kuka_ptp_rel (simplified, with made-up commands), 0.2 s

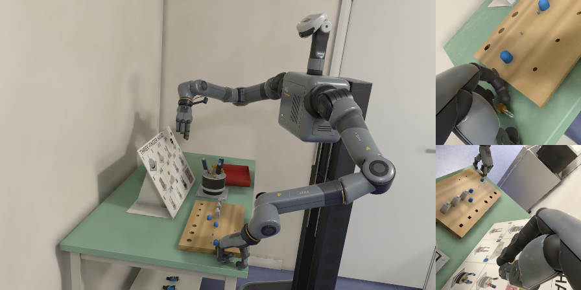R joints 33 63 -28 113 93 -72 -33, 528 -179 260, 0 0 -100, 23 97 0, 0, tips 14 38 123, 24 48 124, 6 44 69, -13 41 61. L joints -16 56 -12 103 71 -40 -35, 424 388 0, 0 1 -100, -80 60 1, 20, tips 17 -21 107, 26 -71 109, 6 -44 75, -13 -40 66. Torso joints 760. Base. Camera 692 1313 679, -20 -94 -29, -98 18 8

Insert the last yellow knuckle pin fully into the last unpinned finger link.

R: PTP_REL {A1 -0.08, A2 0.07, A3 0.07, A4 0.06, A5 0.05, A6 0.03, A7 -0.03}
L: PTP_REL {A1 1.85, A2 1.14, A3 -0.23, A4 -1.74, A5 5.58, A6 -2.13, A7 -7.09}
L: GRIP(21.1)
